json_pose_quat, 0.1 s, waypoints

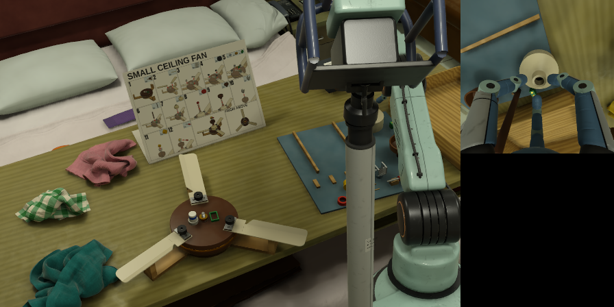R 594 -294 113, 0 0 -100, 54 -84 0, 40, tips 0 -28 147, 24 14 146, -25 14 146. Base. Camera -707 728 1290, 70 -28 -65, -42 -91 -6
{"arm": {"position": [0.594, -0.294, 0.113], "rotation": [0.002, -0.960, -0.279, 0.001], "gripper": 0.040, "thumb": [0.000, -0.028, 0.147], "index": [0.024, 0.014, 0.146], "middle": [-0.025, 0.014, 0.146]}, "base": [0.000, 0.000, 0.000]}

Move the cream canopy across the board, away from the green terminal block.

{"arm": {"position": [0.596, -0.299, 0.102], "rotation": [-0.002, -0.963, -0.269, 0.002], "thumb": [0.000, -0.028, 0.146], "middle": [-0.025, 0.013, 0.146]}}
